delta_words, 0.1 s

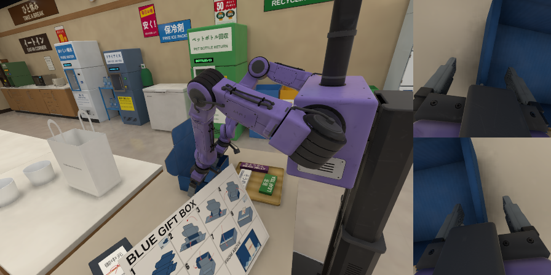R 11 598 943, -31 94 15, 45 0 89, 75. L -102 597 720, -30 94 16, 45 0 89, 94. Base. Camera 637, -4 43 90, 100 9 0

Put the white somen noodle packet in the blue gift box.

R left 8 up 26 away 3 tipnear 1 tipright 2 L left 6 up 22 away 3 tipnear 1 tipright 1 B500500500
